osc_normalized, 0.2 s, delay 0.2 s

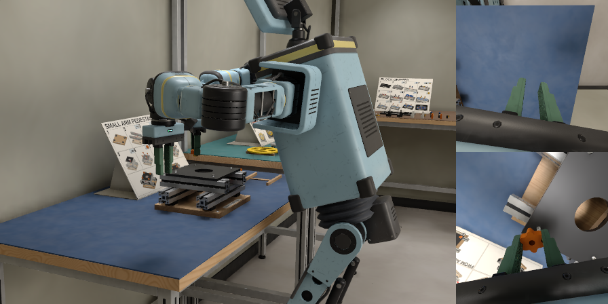R 473 -87 169, 0 -1 -100, -68 73 -1, 30. L 302 415 211, 0 0 -100, 23 97 0, 22. Base. Camera -474 1698 525, 41 -89 -17, -91 -42 1

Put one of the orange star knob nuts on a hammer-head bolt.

[-0.002, 0.006, 0.001, 0.000, 0.000, 0.000, 0.99, 0.000, 0.000, 0.000, 0.000, 0.000, 0.000, 0.61, 0.000, 0.000, 0.000]
